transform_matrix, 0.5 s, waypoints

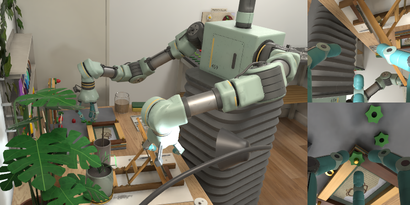R 507 -412 67, 0 0 -100, -97 24 0, 34, tips 0 -25 146, 22 12 147, -22 12 147. L 506 156 235, -49 -45 -75, 87 -35 -36, 61, tips 0 39 147, 33 -19 146, -33 -19 146. Base. Camera 1058 807 763, -55 -72 -42, -81 58 6
right matrix: -0.238 -0.971 0.004 0.507 -0.971 0.238 0.003 -0.412 -0.004 -0.003 -1.000 0.067; gripper: 0.034; thumb: 0.000 -0.025 0.146; index: 0.022 0.012 0.147; middle: -0.022 0.012 0.147
left matrix: 0.095 0.867 -0.489 0.506 0.822 -0.345 -0.453 0.156 -0.562 -0.359 -0.745 0.235; gripper: 0.061; thumb: 0.000 0.039 0.147; index: 0.033 -0.019 0.146; middle: -0.033 -0.019 0.146
base: 0.000 0.000 0.000

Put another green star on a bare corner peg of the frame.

right matrix: -0.731 -0.682 0.003 0.504 -0.682 0.731 0.003 -0.448 -0.004 0.000 -1.000 0.076; gripper: 0.035; thumb: 0.000 -0.026 0.147; index: 0.022 0.013 0.146; middle: -0.023 0.013 0.147
left matrix: 0.095 0.867 -0.489 0.506 0.821 -0.346 -0.454 0.156 -0.562 -0.359 -0.745 0.235; middle: -0.034 -0.020 0.146
